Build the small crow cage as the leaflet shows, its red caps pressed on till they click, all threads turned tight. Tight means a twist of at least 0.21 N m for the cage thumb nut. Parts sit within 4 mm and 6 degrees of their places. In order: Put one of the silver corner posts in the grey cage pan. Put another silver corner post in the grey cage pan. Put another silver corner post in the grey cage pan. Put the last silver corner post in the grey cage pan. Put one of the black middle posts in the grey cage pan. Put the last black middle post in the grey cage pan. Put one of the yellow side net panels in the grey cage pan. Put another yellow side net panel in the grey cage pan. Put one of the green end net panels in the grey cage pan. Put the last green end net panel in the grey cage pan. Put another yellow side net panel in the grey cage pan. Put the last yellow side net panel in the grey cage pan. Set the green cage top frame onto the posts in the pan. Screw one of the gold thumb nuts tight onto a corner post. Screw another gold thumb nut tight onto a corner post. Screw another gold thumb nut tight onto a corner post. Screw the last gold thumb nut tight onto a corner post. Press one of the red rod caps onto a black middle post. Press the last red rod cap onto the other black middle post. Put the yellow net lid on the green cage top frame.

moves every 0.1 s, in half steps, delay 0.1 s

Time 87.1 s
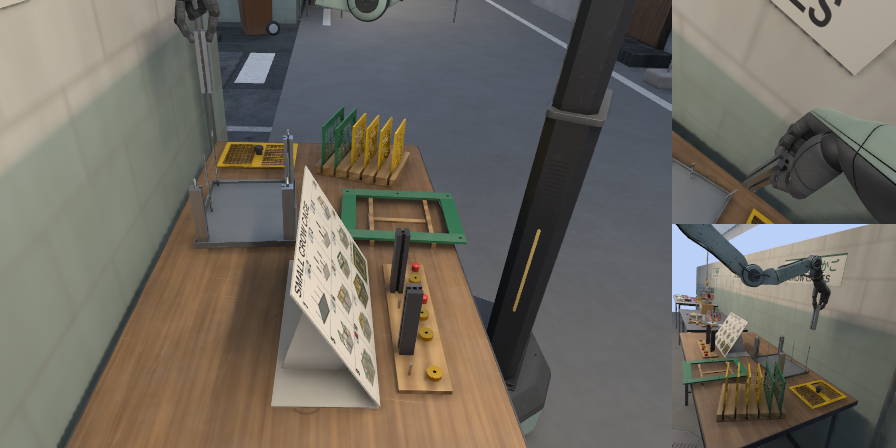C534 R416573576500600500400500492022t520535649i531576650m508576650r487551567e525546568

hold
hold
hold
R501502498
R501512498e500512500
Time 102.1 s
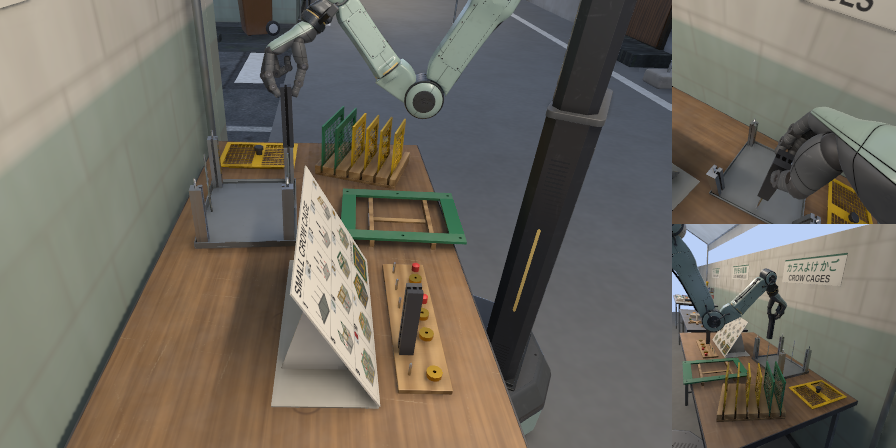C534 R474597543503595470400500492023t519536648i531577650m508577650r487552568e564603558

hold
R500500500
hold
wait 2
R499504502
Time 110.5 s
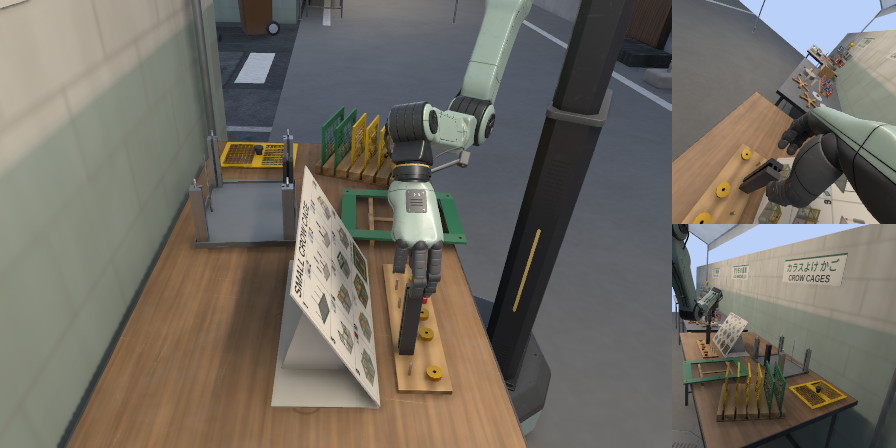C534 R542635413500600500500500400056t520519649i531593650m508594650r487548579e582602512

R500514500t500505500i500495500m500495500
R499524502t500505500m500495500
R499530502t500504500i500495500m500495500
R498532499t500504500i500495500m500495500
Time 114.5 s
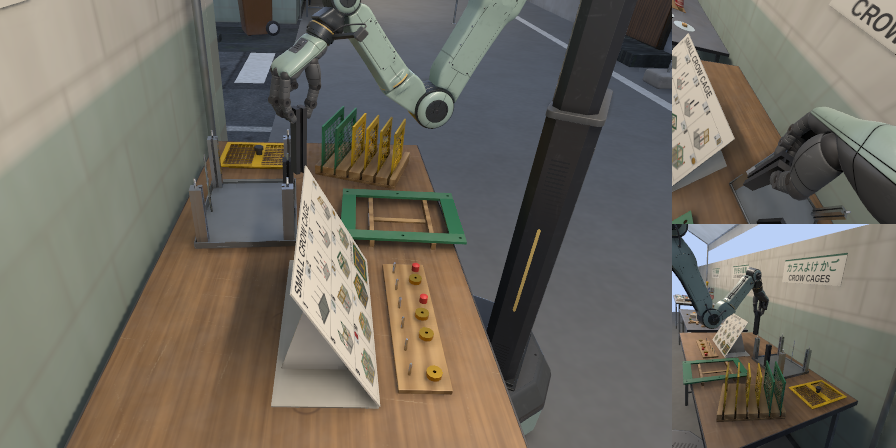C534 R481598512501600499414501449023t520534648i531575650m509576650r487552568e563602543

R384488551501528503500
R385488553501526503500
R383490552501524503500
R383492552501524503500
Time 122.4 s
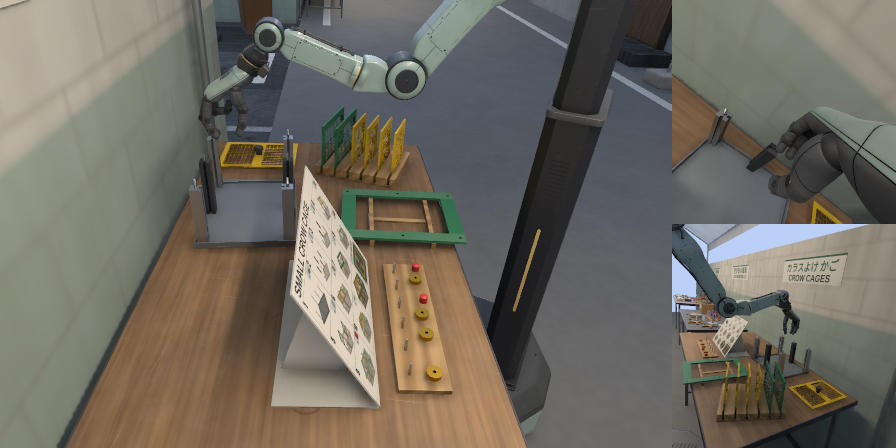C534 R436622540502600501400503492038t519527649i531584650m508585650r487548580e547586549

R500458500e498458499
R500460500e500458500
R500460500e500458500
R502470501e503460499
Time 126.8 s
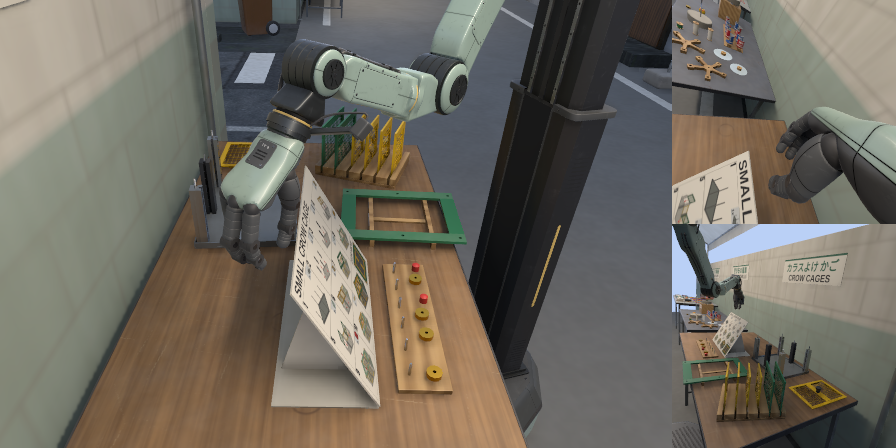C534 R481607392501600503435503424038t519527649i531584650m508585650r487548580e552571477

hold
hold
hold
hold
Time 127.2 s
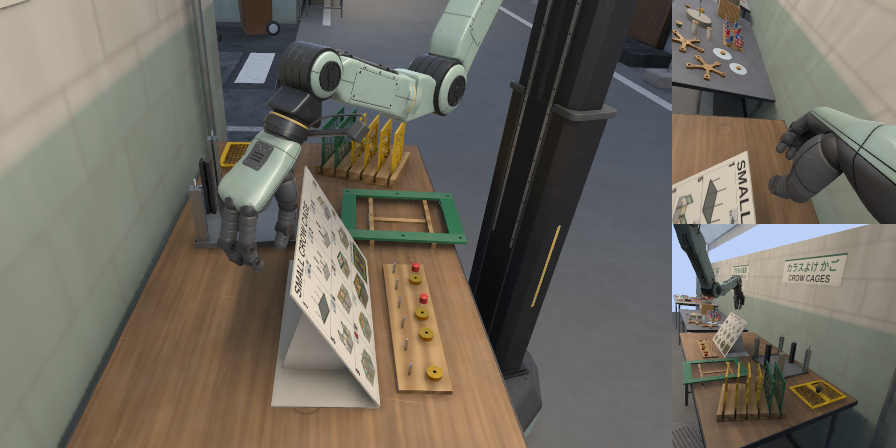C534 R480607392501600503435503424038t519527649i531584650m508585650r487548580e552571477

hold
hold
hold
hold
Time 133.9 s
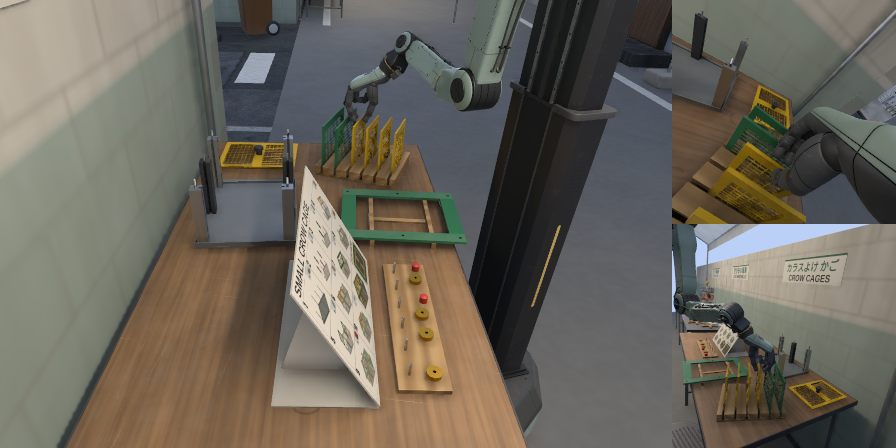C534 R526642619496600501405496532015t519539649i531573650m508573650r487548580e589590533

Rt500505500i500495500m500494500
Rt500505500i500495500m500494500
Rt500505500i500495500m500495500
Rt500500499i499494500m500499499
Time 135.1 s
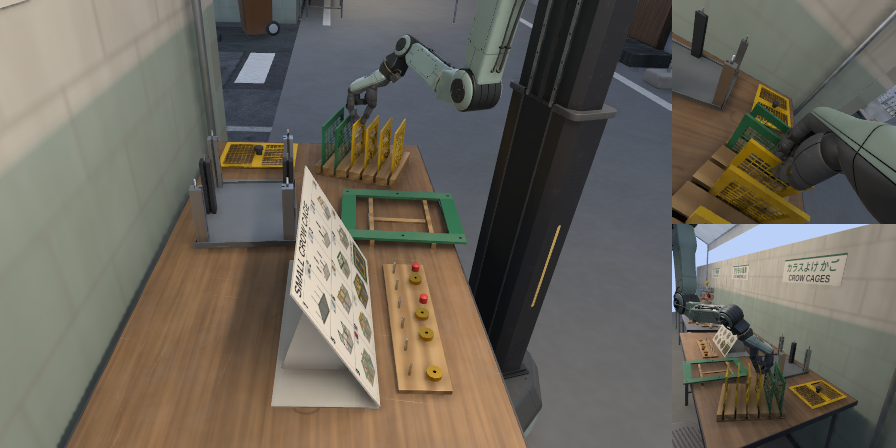C534 R526642619496600502406495532000t519546649i531565650m507565650r487549574e589590533

R496430485
R492426467r500501497
R482432440498496499500
R474440416498494499500
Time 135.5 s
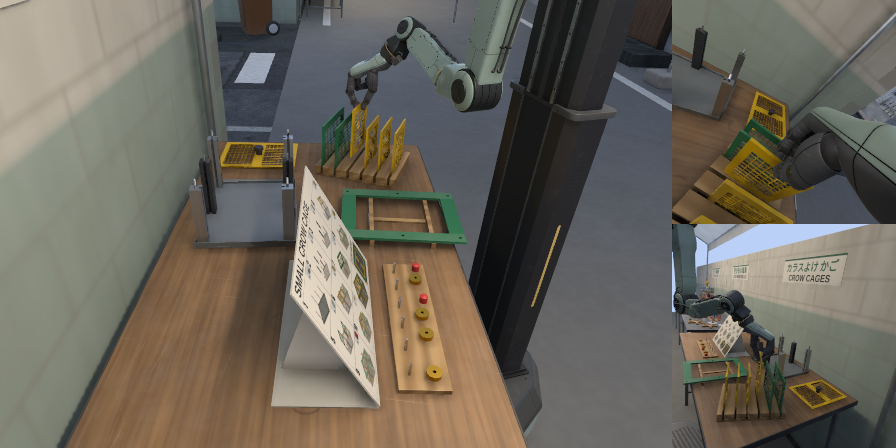C534 R525628616496600502406495533000t520546649i530566650m509565650r487550570e589590531

R467446399499492502500r500501498
R463448393499490502500
R459448391498488499500
R456446394498488499500
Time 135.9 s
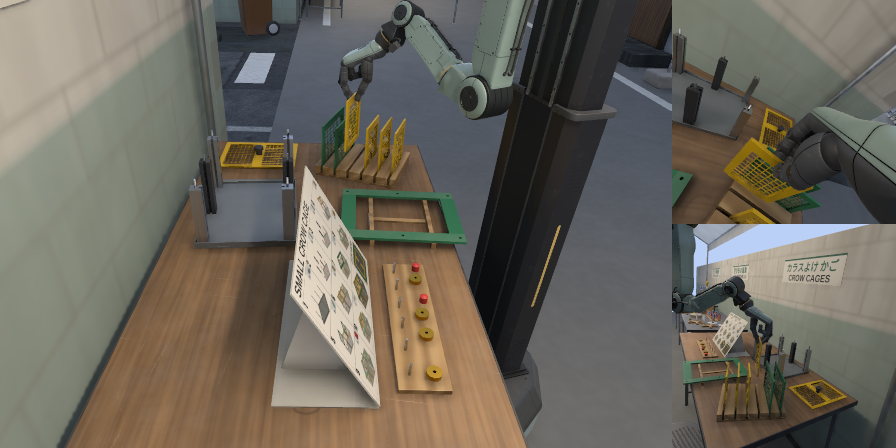C534 R518615595495600502404495527000t520546649i530566650m509564650r487551568e593590522

R450444398497488501500
R442442405497486501500
R431444413497486501500
R421448420497488501500
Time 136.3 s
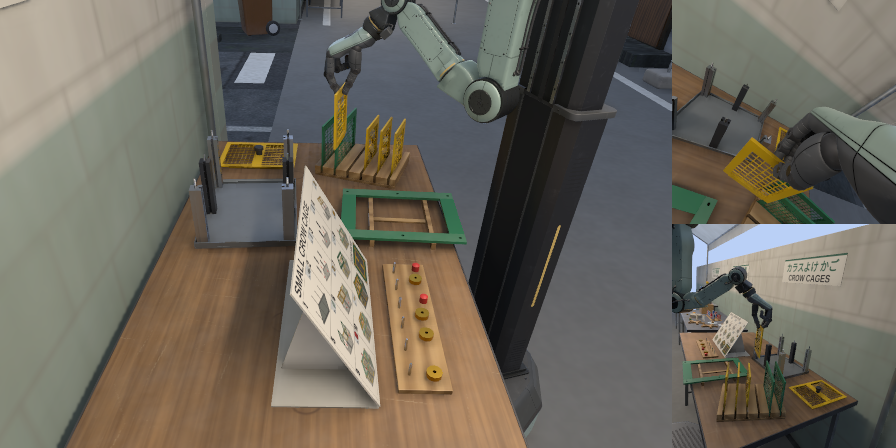C534 R508603573496600502402496518000t520546649i530566650m509564650r487551567e594590520

R409460427497488501500
R399472433497488501500
R389484440497488501500
R383494443499490502500
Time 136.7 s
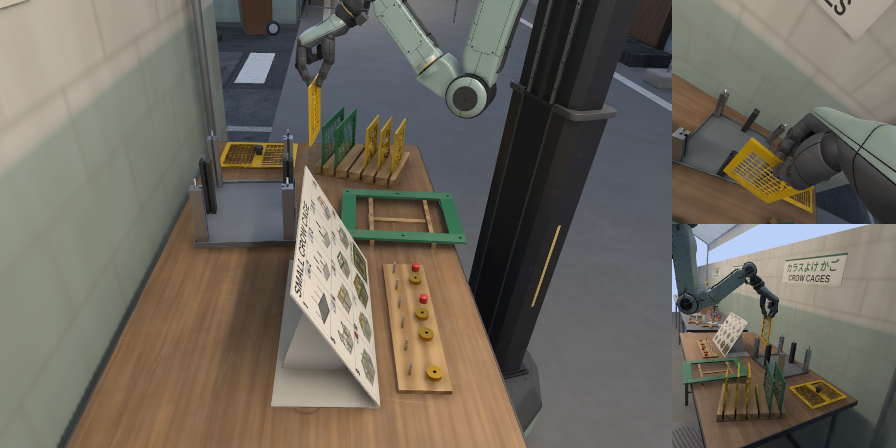C534 R489594556496600501401496510000t520546649i530566650m509564650r487551567e582590527

R381498442499490502500
R381500442499490502500
R384500442499492502500
R385498440498492504500
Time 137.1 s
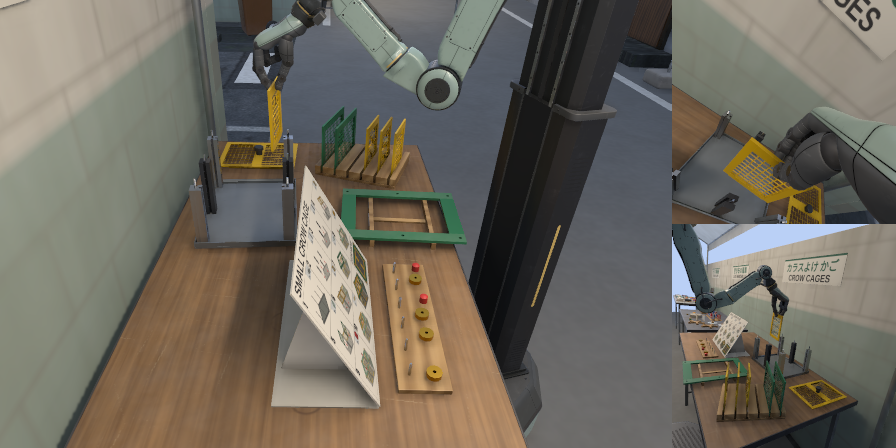C534 R463593544497600500400497502000t520546649i530566650m509564650r487551567e564586529

R386498438500492504500
R386500436501492503500
R393502437499492502500t502525490i498489496r499501500
R403504444498492504500
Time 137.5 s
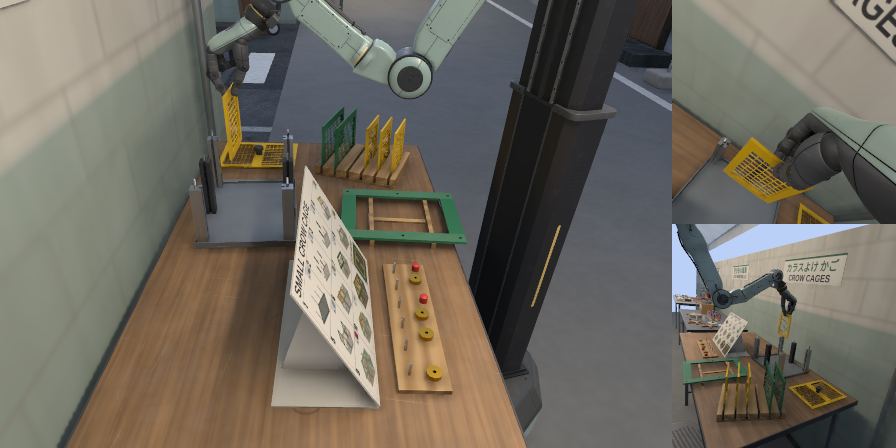C534 R439593530497600500400497496000t520546649i530566650m509564650r487551567e545578527

R425510457500494504500
R451514472
R476512486
R490508497499500502500
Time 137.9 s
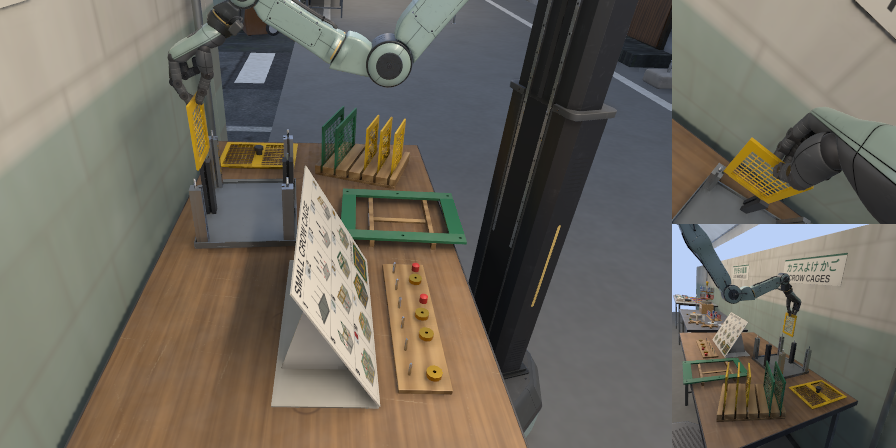C534 R422595520496600500400496492000t520546649i530566650m509564650r486552567e534572524

R497506501
hold
hold
hold
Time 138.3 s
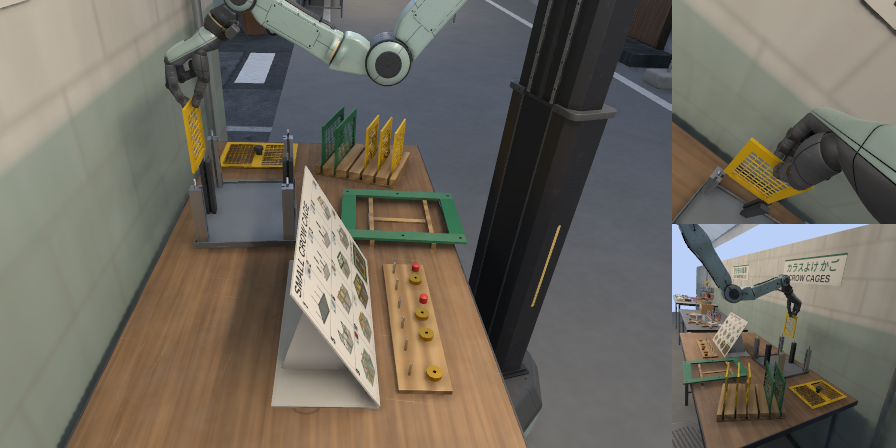C534 R421597520496600500400496492000t520546649i530566650m509564650r486552567e533571524

hold
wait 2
R498506504500494500500
R496514505500490500500
R496518503
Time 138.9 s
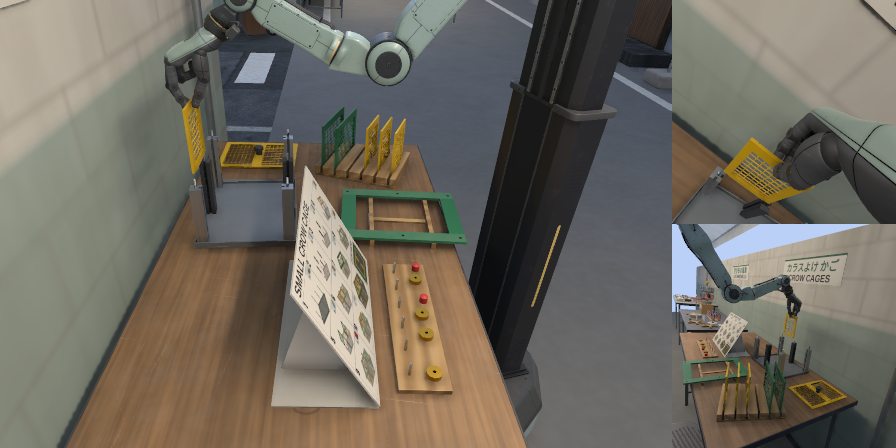C534 R421597520495600500401495490000t520546649i530566650m509564650r486552567e533571524

R499522502
R500526500
R500524500
R500520500
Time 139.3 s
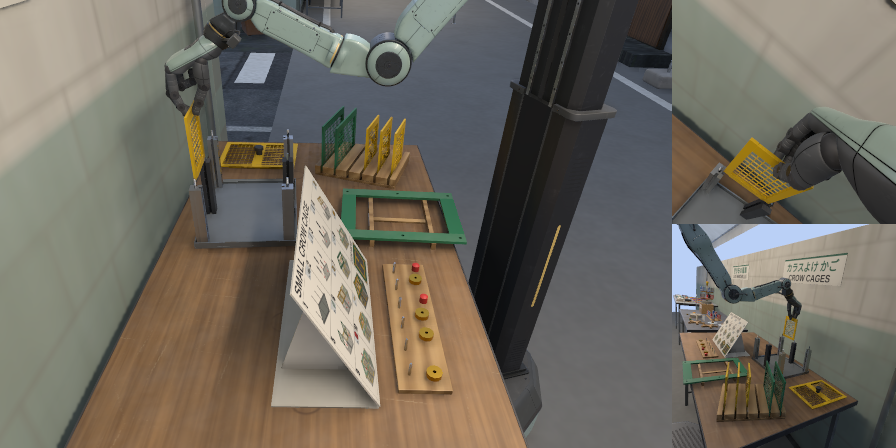C534 R420602520495600499401495488000t520546649i530566650m509564650r486552567e534572524

R500516500
R500514500
R500512500
R500508500
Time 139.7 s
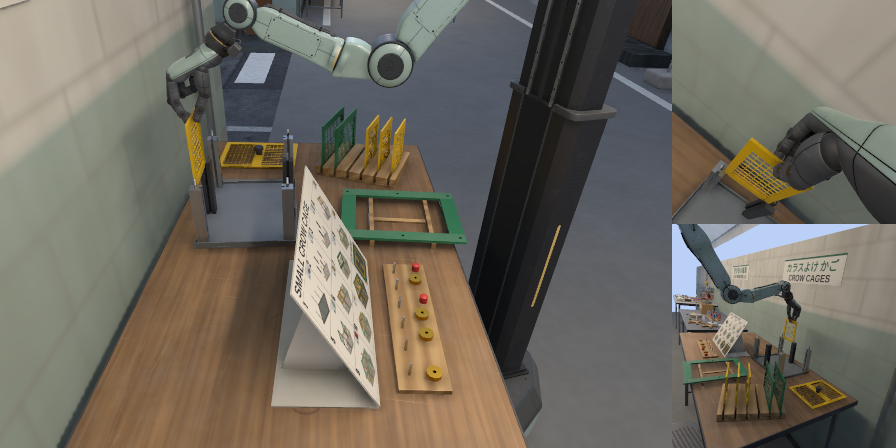C534 R420606520495600499401495488000t520546649i530566650m509564650r486552567e535572524

hold
hold
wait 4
R503504499502498501500t501524490
R503512499504498502500
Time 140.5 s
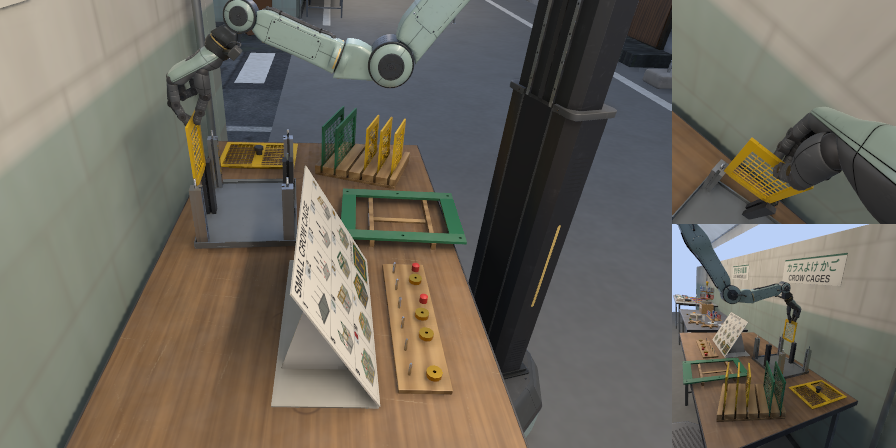C534 R420607520495600499401495488000t520546649i530566650m509564650r486552567e535573524

R502528496
R502544496
R501560498
R500572500
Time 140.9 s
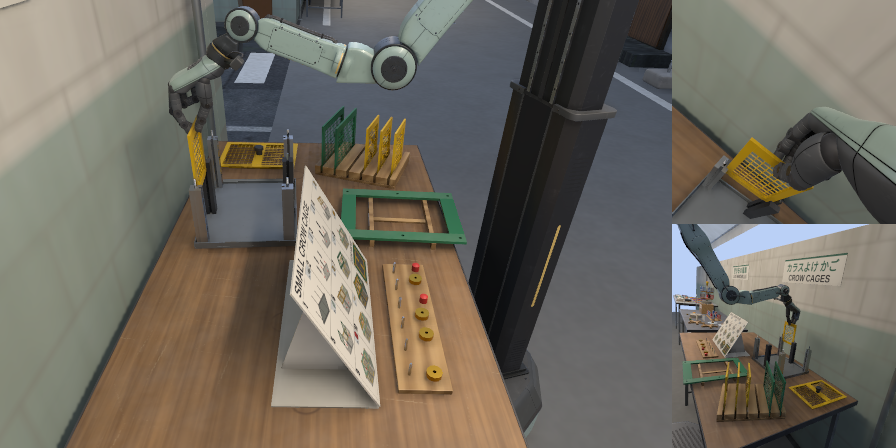C534 R421613520495600501401495487000t520546648i530566650m509564650r486552567e537574524

R502578501
R502578501
R500576500
R500570500
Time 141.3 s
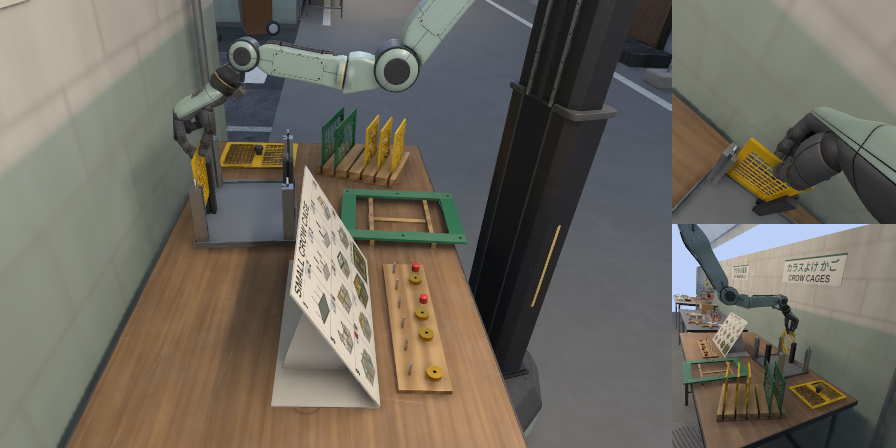C534 R421630520495600501401495487000t520546648i530566650m509564650r486552567e539575524

R501554498
R500540500
R500524500
R502512501
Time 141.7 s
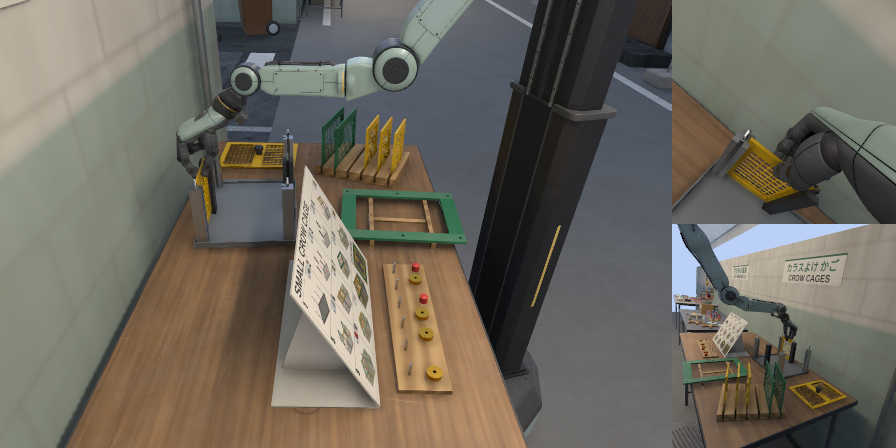C534 R420643520495600501401495487000t520546648i530566650m509564650r486552567e538574524

R500504500
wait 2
R500498500t500518493i499492497m498490495
Rt500506498i500497499m499497498
Rt500499500i500501500m501500500
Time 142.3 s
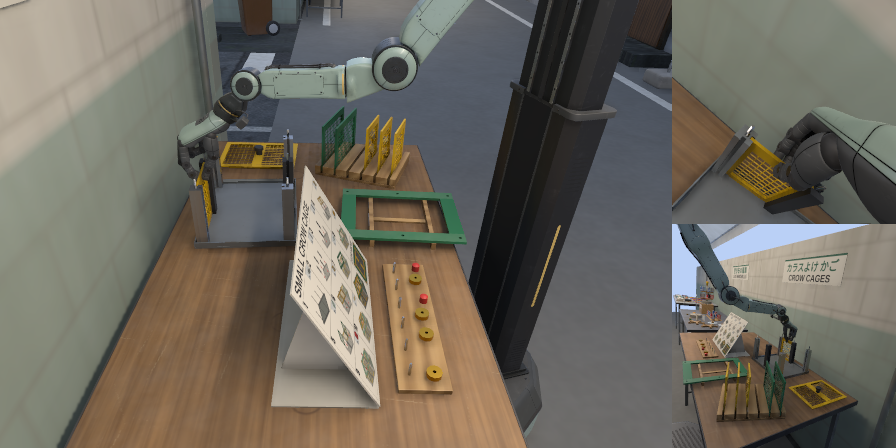C534 R420645520495600501401495487001t519545649i531566650m508565650r486552567e538574524

Rm501501500
R500498500i499501500
R500496500t500500499i500501500m500501500
R500488500t500498500i500503500m500503500
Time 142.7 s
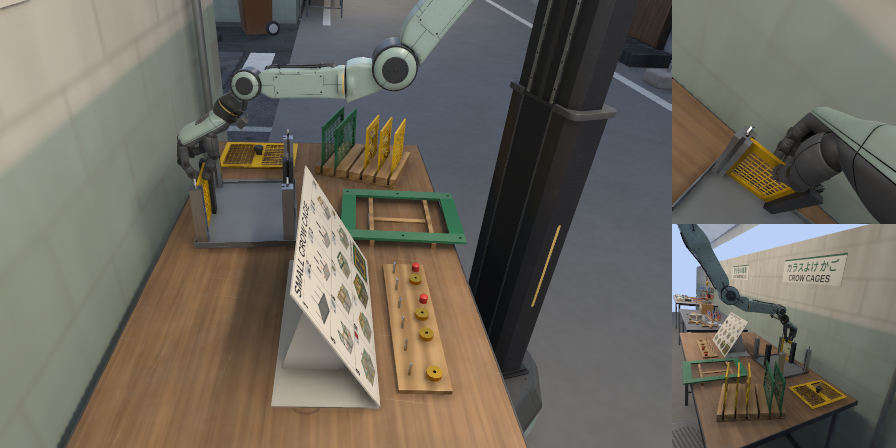C534 R420644520495600501401495487004t520543649i530568650m509566651r486552567e538574524

R502478501t500494500i500507500m500509499r500499503
R505460503t500490500i500509500m499511499r500499506
R510446507t500489500i500511500m499511500r501499506
R525448521500504500500m499508500r501499507
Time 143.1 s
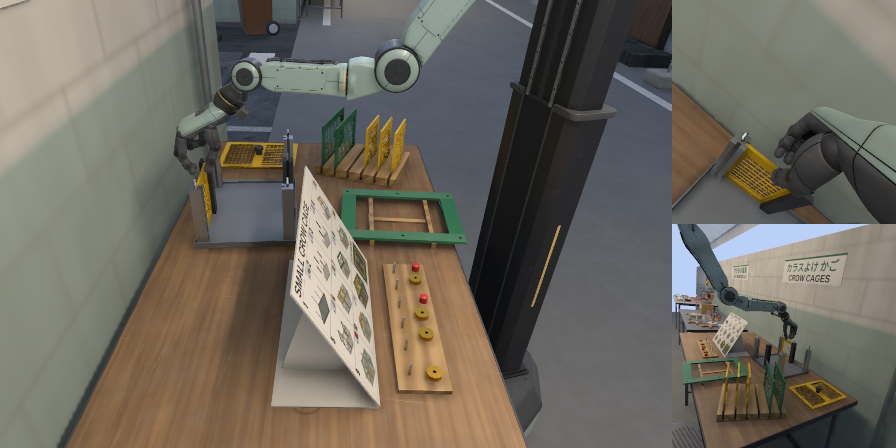C534 R421637520494600501401494487020t520536649i531575650m509576650r486551572e539575524

R545458540500506500500r500499506
R570478558498508499500m500502500r500498505
R586492570498510499500
R596502578498512499500
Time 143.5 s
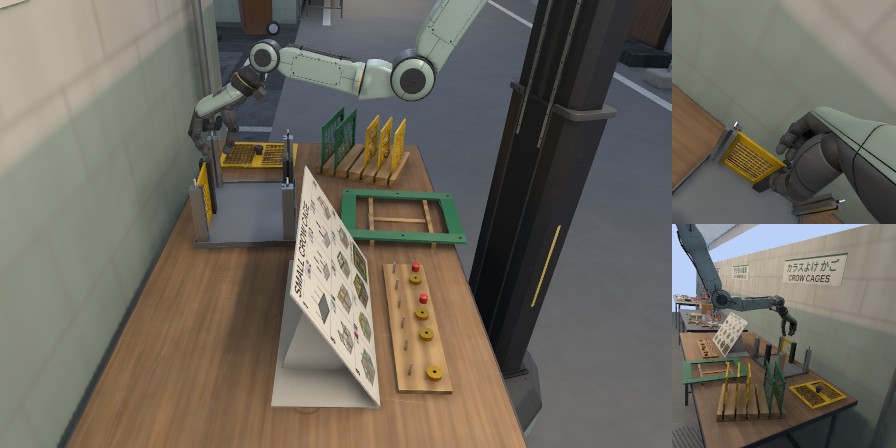C534 R433630530494600501401494492032t519531649i531581650m508582650r486549579e549580526

R597504580501512498500
R597504580501510498500
R597504580499510497500
R597506580499512497500
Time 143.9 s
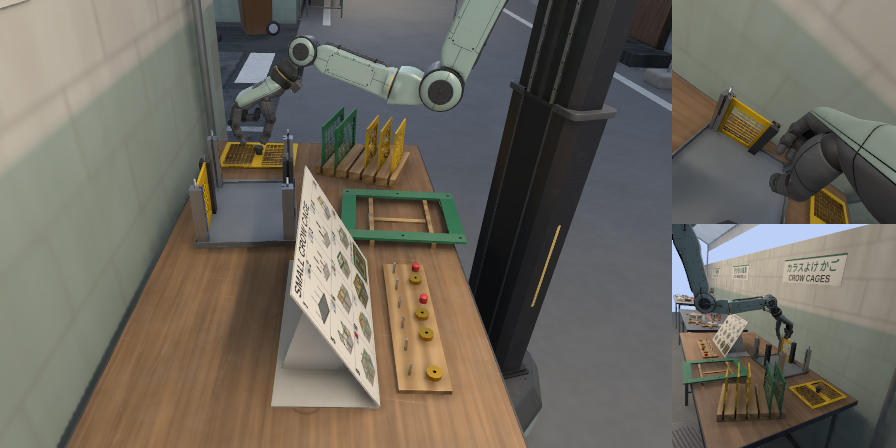C534 R454630548494600501400494500032t519531649i531581650m508582650r487548579e567587528

R597504580501512498500
R599504581501512498500
R599504581501512498500
R597504580501510498500
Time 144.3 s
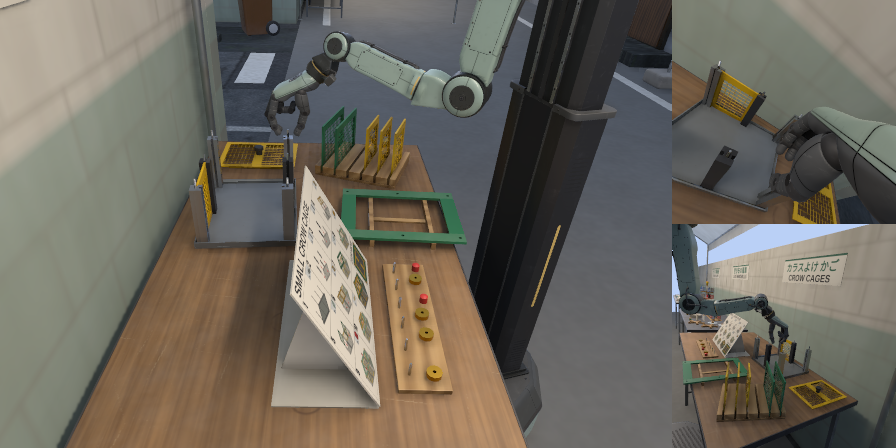C534 R475630565494600501401494509032t519531649i531581650m508582650r487548579e582590526

R597504580499510497500
R597506580499512497500
R597506580501512498500
R597504580501512498500
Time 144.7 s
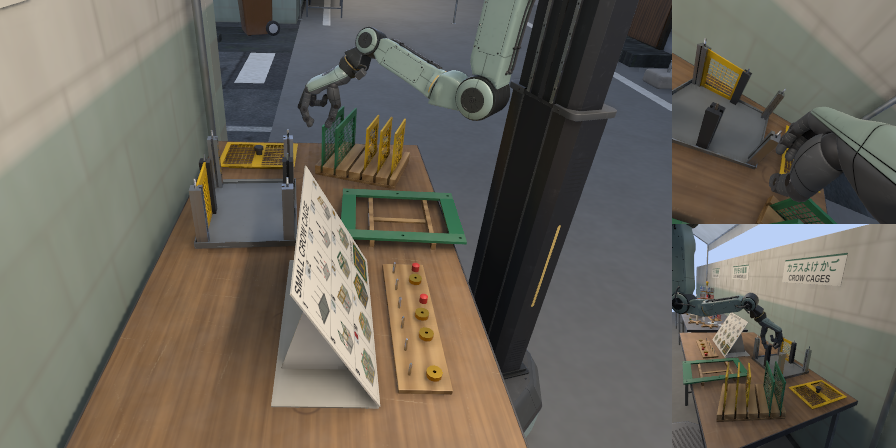C534 R497631583494600501402494518032t519531649i531581650m508582650r487548579e591590523

R597504580501512498500
R598504583501512498500
R597504580499512497500
R593506578499512497500
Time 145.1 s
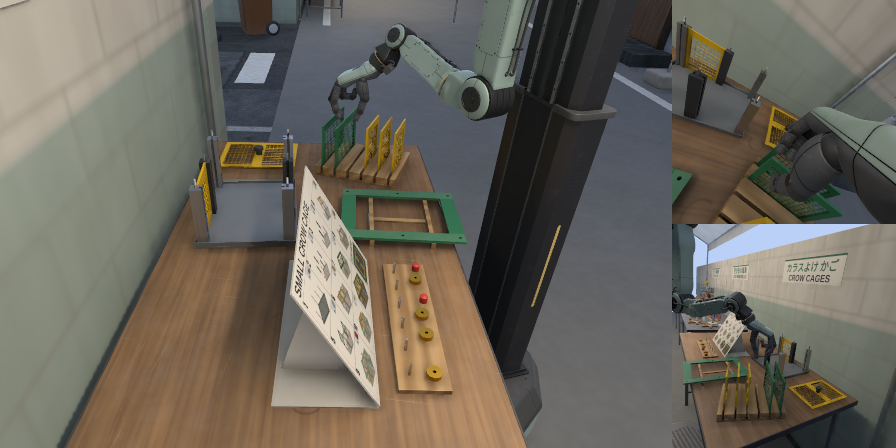C534 R518631600494600501404493526032t519530649i531581650m508582650r487548579e593590522

R585508572502510496500
R568514557502508496500
R548518539501506498500
R525516521
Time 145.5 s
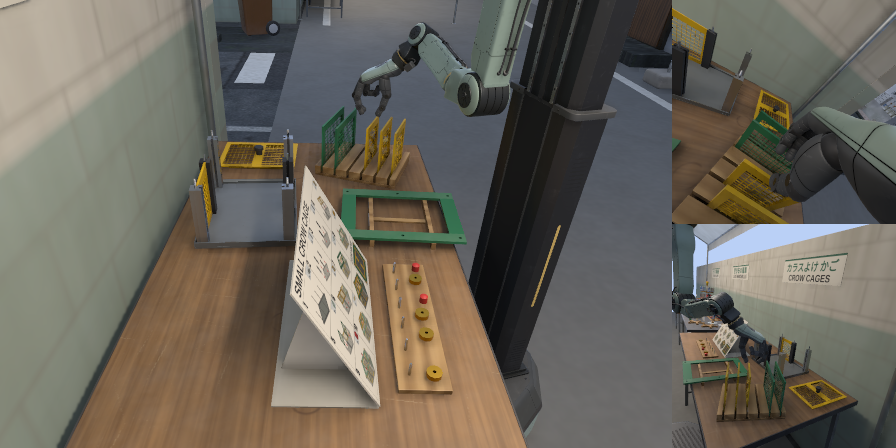C534 R535634614494600501406494533032t519530649i531581650m508582650r487548579e591590526

R507512508
R502508501
hold
hold
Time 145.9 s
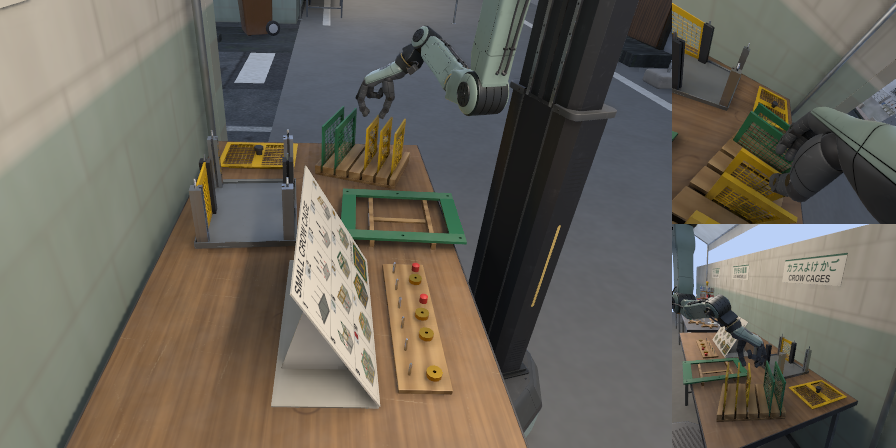C534 R537636616495600502406494533032t519530649i531581650m508582650r487548579e591590527

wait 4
R500506500t500504500i500496500m500496500
R500514500t500505500i500495500m500495500
R500522500t500505500i500495500m500495500
R500530500t500504500i500495500m500495500
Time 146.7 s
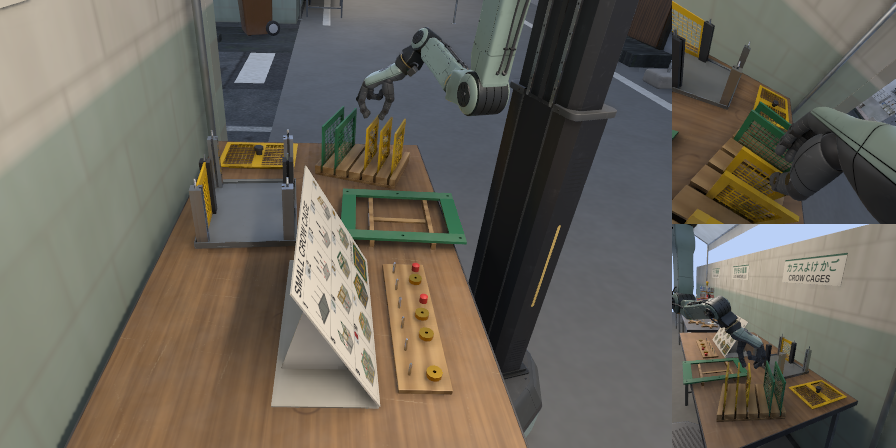C534 R537637616495600502406495533026t520533649i531578650m508579650r487548579e591590527

R498530499t500504500i500495500m500495500
R500522500t500504500i500495500m500495500
R501512498t500504500i500494500m500495500
Rt500504500i500494500m500495500
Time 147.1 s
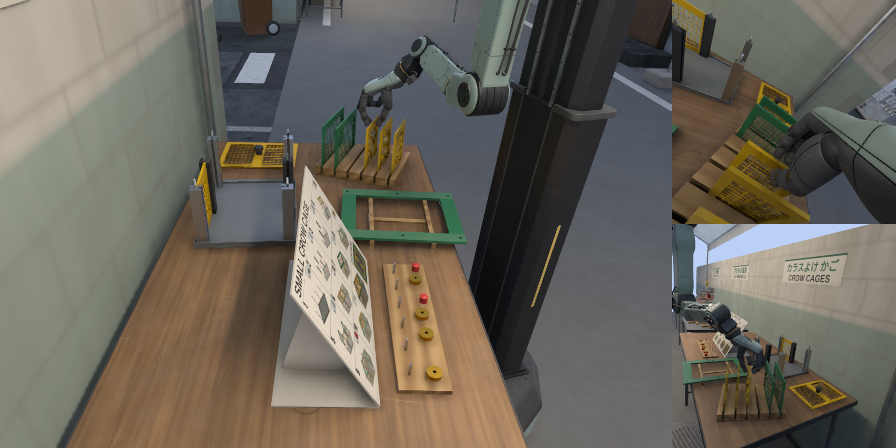C534 R537643616495600502406495533015t520538649i531572650m508573650r487548579e592590526

Rt500504500i500494500m500495500
Rt500504500i500494500m500495500
Rt500504500i500495500m500495500
Rt500501499i500498499m500499499
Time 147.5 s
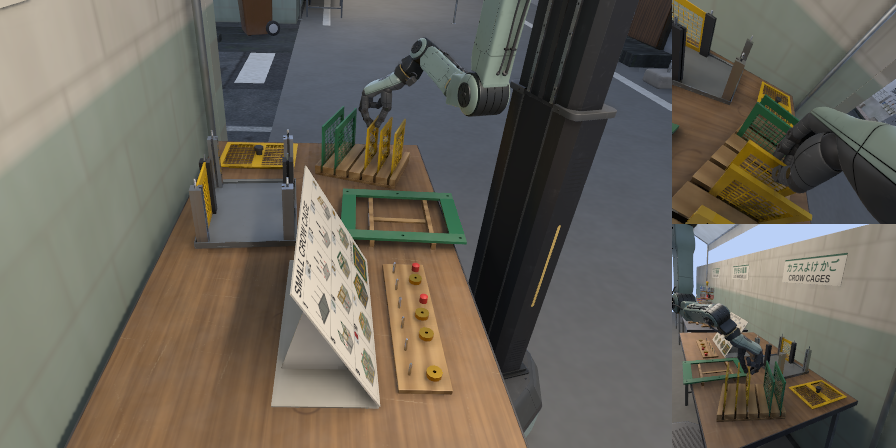C534 R537644616495600502406494533005t520543649i531566651m508567650r487548579e592590526

Rt501510496i499495497m500497497r500500499
Rt502520493i498491496m499493496r500500496
Rt503525490i497488495m499490495
R500498500r500500496
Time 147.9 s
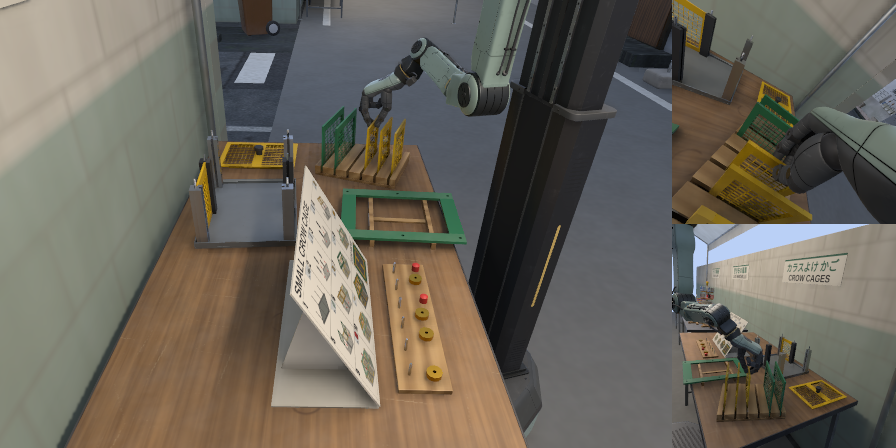C534 R537644616495600502406494533001t520544648i531564650m508565649r487548578e592590526

R500494500t502523491i497487495m499490495r500500497
R500486500r500500497
R499466502r500501497
R498446499
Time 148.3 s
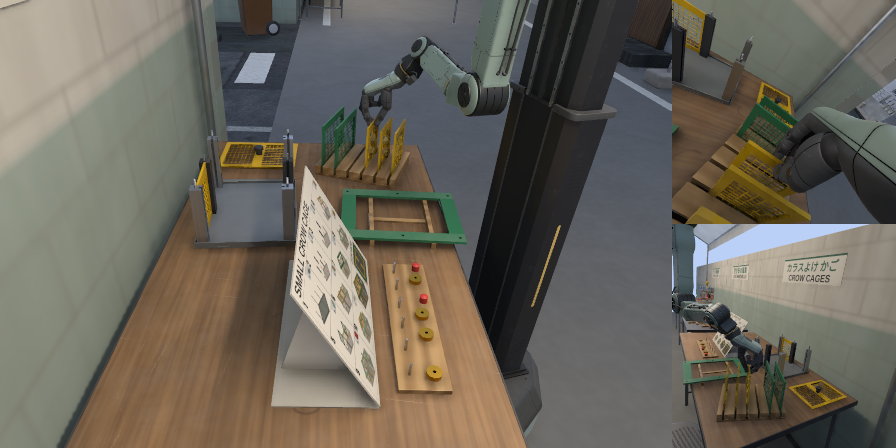C534 R537642616495600502406494533000t520545648i532564650m507565649r487548573e592590526

R492426494498498499500m500490495r500501497
R480414486
R461410475499496497500t503523491r500501497
R445408462499492497500
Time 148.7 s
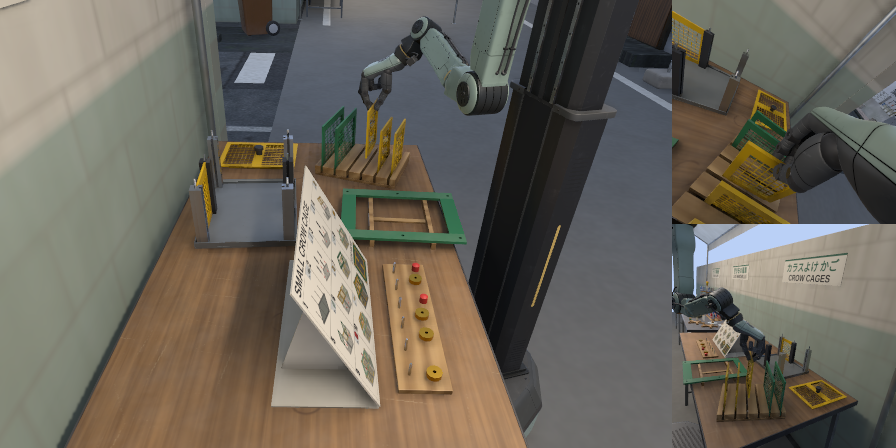C534 R535627614495600502406495533000t520545648i532564650m508565649r487549570e591590528

R433408454498490499500
R426410451499490502500r500502499
R422416449499490502500
R418422449497488501500
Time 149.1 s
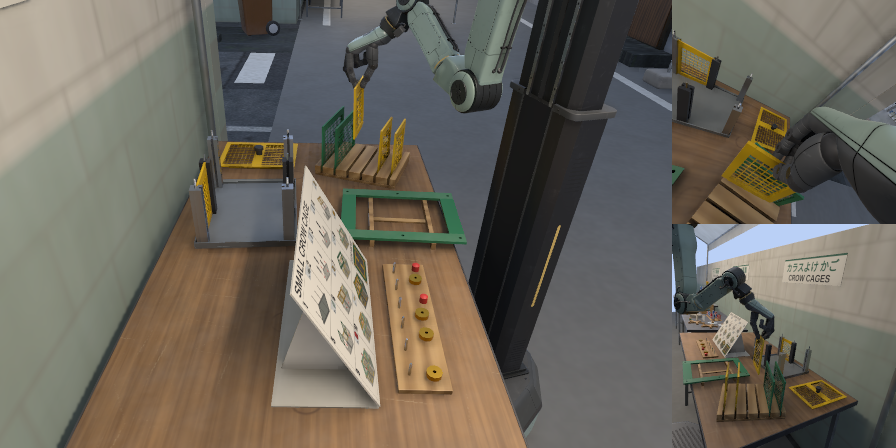C534 R521607605496600502404496527000t520545648i532564650m508565649r487551568e588590532

R410442447497488501500
R399462447499488502500
R390482447499488502500
R385494449499486502500
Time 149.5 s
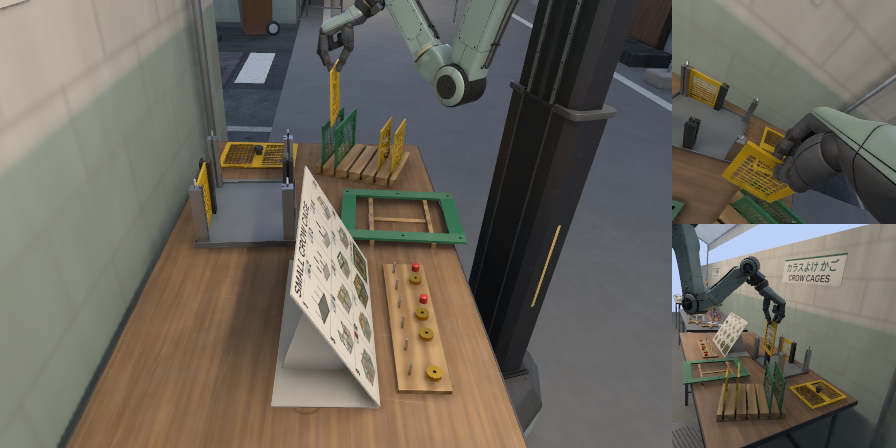C534 R501594593496600501402496518000t520545648i532564650m508565649r487552567e579588538

R382498450499486502500
R381500451499488502500
R380500453499488502500i496487494
R378500454499488502500
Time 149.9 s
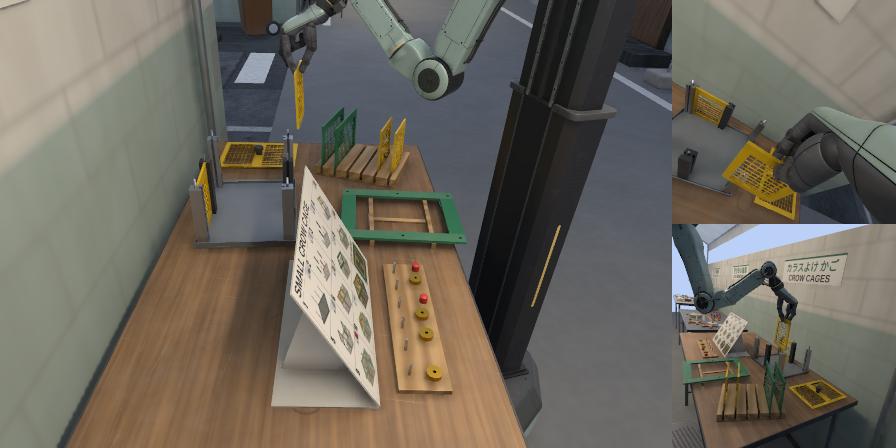C534 R476593582497600500400497509000t520545648i532564650m508565649r487552567e565585542

R379500452501490503500
R380500451500490504500
R382500450500490504500
R382500450501490503500
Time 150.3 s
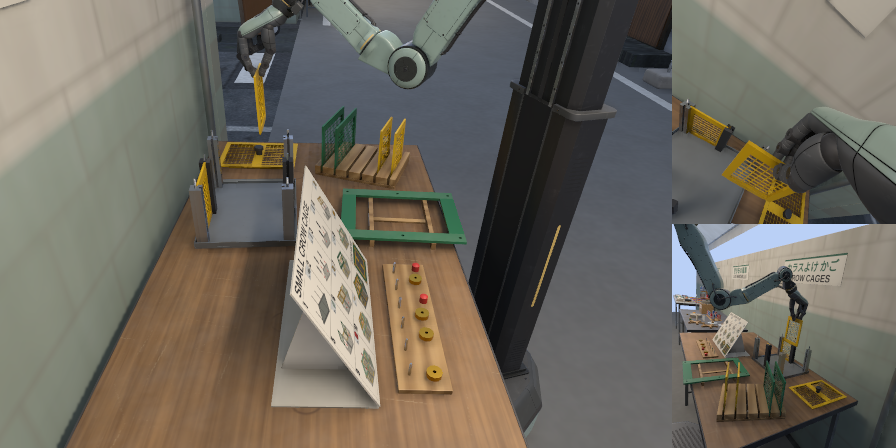C534 R449593571497600500400497501000t520545648i531564650m508565649r487552567e549578543

R388502450499492502500
R400506454499494502500
R424510465501494503500
R449514477
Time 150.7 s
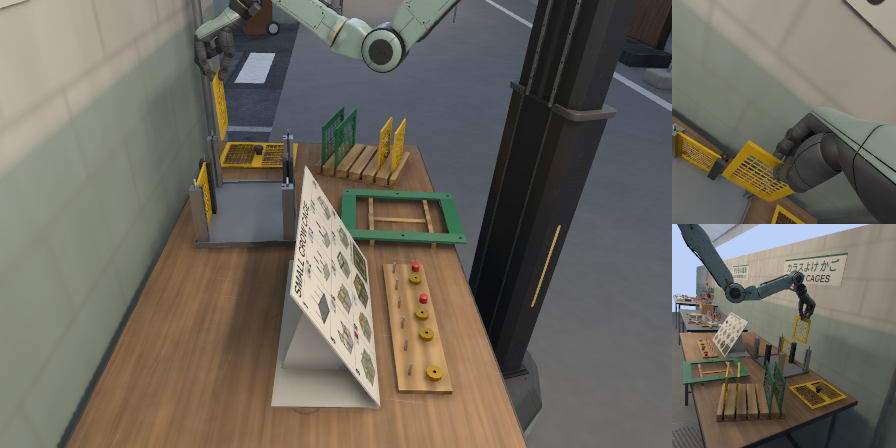C534 R425594560497600499400497494000t520545648i531564650m508565649r487552567e533568542

R476514490500498504500
R494510499
R501508503
hold
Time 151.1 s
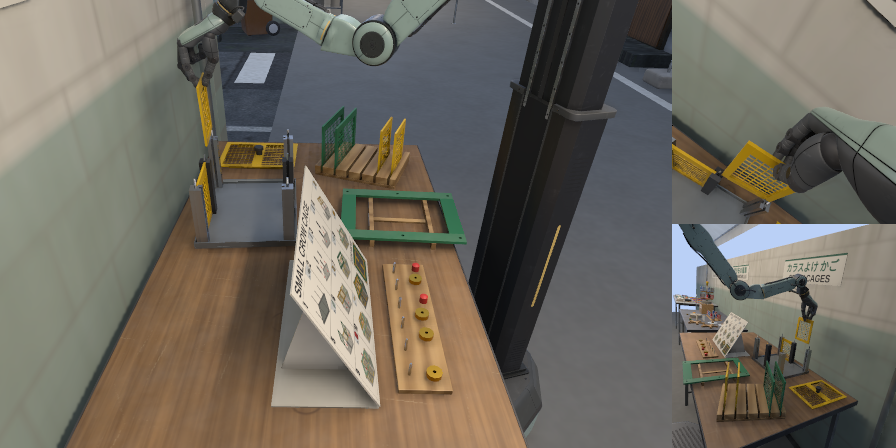C534 R418596557496600500400496492000t520545648i531564650m508565649r487552567e529565541

hold
hold
hold
hold
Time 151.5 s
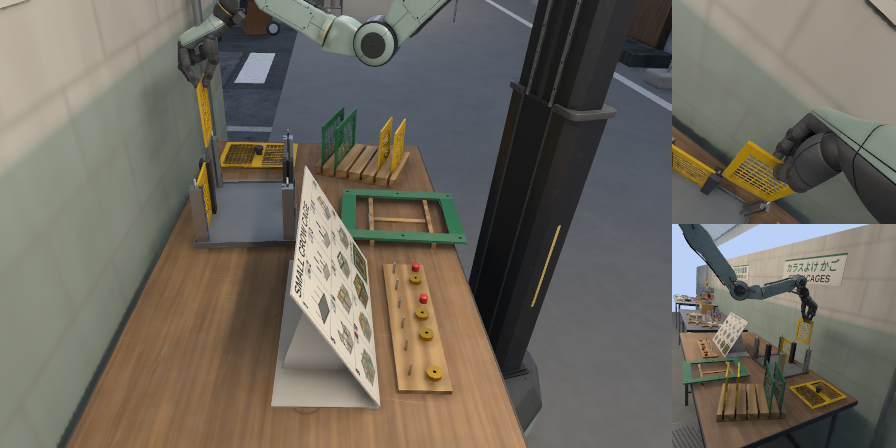C534 R418597557495600499400495492000t520545648i531564650m508565649r487552567e529565541

hold
R496506500500504500500
R492514498500508500500
R492520498
R498524499
